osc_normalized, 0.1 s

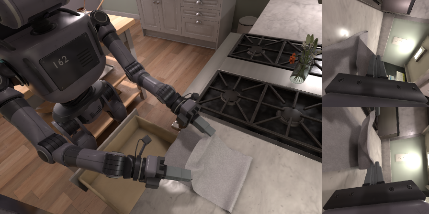R 731 -127 1010, 84 45 -28, 25 13 96, 2. L 731 40 1016, 94 -20 -27, 27 -5 96, 2. Camera 833 -293 1537, -45 50 -74, 83 55 -13

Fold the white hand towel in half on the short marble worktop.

[-0.080, -0.005, -0.060, -0.011, 0.029, -0.001, 1.00, -0.076, 0.002, -0.062, 0.005, 0.026, 0.003, 0.99]
